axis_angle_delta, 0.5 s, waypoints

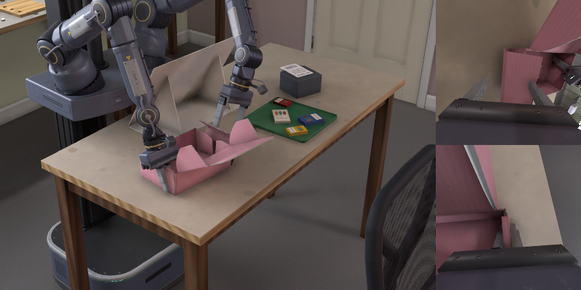R 551 -214 820, 37 -3 -93, -6 -100 1, 9. L 529 70 907, -3 -42 -91, -5 -91 42, 90. Base. Camera 1762 -1329 1897, -58 64 -50, 74 67 0

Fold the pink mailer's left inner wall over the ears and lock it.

right position: 0.2 0.1 -0.4; rotation: -0.06 -0.98 -0.16 1.3; gripper: 0.7
left position: -0.3 -6.3 -2.0; rotation: 1.00 -0.10 -0.02 8.7; gripper: 6.2
base: 0.0 0.0 0.0
